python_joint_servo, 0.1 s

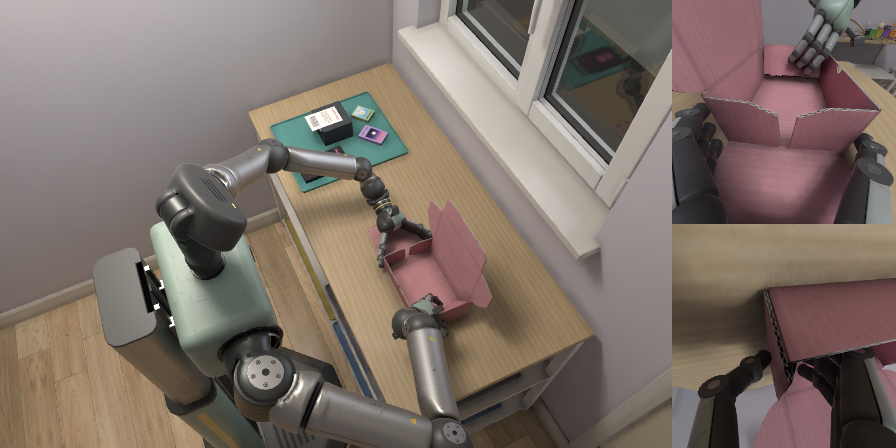R joints 77 44 -106 117 -38 -43 49, 547 -103 806, 55 23 -80, -12 97 20, 28, tips 0 -23 144, 23 27 146, 0 23 146, -23 22 146. L joints 49 42 -72 65 -43 49 111, 571 118 791, 4 -96 -29, -100 -4 -4, 126, tips 0 89 137, 23 -85 139, 0 -84 140, -23 -80 142. Torso joints 702. Base. Camera 140 -598 2202, 16 53 -83, 92 -39 -7
right.servo_j([1.349, 0.774, -1.842, 2.035, -0.670, -0.742, 0.863])
right.gripper.move(0.028)
right.move_thumb(0.000, -0.023, 0.144)
right.move_index(0.023, 0.027, 0.146)
right.move_middle(0.000, 0.023, 0.146)
right.move_ring(-0.023, 0.022, 0.146)
left.servo_j([0.852, 0.730, -1.248, 1.130, -0.747, 0.849, 1.929])
left.gripper.move(0.126)
left.move_thumb(0.000, 0.089, 0.137)
left.move_index(0.023, -0.085, 0.139)
left.move_middle(0.000, -0.084, 0.140)
left.move_ring(-0.023, -0.080, 0.142)
torso.move(0.702)
base.move(0.000, 0.000, 0.000)

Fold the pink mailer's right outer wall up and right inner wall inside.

right.servo_j([1.331, 0.798, -1.861, 2.043, -0.590, -0.773, 0.785])
right.gripper.move(0.022)
right.move_thumb(0.000, -0.019, 0.143)
right.move_index(0.023, 0.022, 0.146)
right.move_middle(0.000, 0.020, 0.146)
right.move_ring(-0.023, 0.019, 0.146)
left.servo_j([0.854, 0.730, -1.250, 1.128, -0.748, 0.851, 1.927])
left.move_thumb(0.000, 0.088, 0.137)
left.move_index(0.023, -0.084, 0.140)
left.move_ring(-0.023, -0.082, 0.141)
